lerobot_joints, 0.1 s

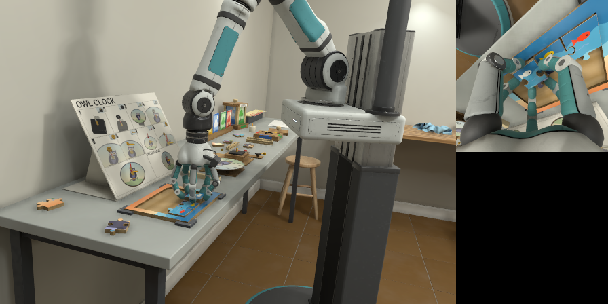R joints -27 37 121 1 21 48, 442 201 30, 0 0 -100, 93 -36 0, 50, tips 0 -34 146, 30 -10 147, 20 27 147, -19 27 146, -30 -10 146. Torso joints 720. Base. Camera 403 1184 388, -5 -97 -23, -100 3 6
{"j1.pos": -27.4, "j2.pos": 37.3, "j3.pos": 121.2, "j4.pos": 0.8, "j5.pos": 21.4, "j6.pos": 47.7, "grip.pos": 32, "thumb_x.pos": 0.0, "thumb_y.pos": -33.7, "thumb_z.pos": 146.3, "index_x.pos": 29.9, "index_y.pos": -9.6, "index_z.pos": 146.6, "middle_x.pos": 19.8, "middle_y.pos": 26.6, "middle_z.pos": 146.6, "ring_x.pos": -19.1, "ring_y.pos": 26.7, "ring_z.pos": 146.4, "little_x.pos": -30.2, "little_y.pos": -10.0, "little_z.pos": 146.2, "t1.pos": 719.6, "forward.pos": 0.0, "left.pos": 0.0, "turn_left.pos": 0.0}

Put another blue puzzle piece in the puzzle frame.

{"j1.pos": -27.4, "j2.pos": 37.3, "j3.pos": 121.2, "j4.pos": 0.8, "j5.pos": 21.3, "j6.pos": 47.7, "grip.pos": 33, "thumb_x.pos": 0.0, "thumb_y.pos": -34.9, "thumb_z.pos": 146.4, "index_x.pos": 31.0, "index_y.pos": -9.6, "index_z.pos": 146.7, "middle_x.pos": 20.3, "middle_y.pos": 27.7, "middle_z.pos": 146.6, "ring_x.pos": -19.6, "ring_y.pos": 27.8, "ring_z.pos": 146.4, "little_x.pos": -31.3, "little_y.pos": -10.0, "little_z.pos": 146.4, "t1.pos": 719.6, "forward.pos": -0.2, "left.pos": 0.0, "turn_left.pos": 0.0}
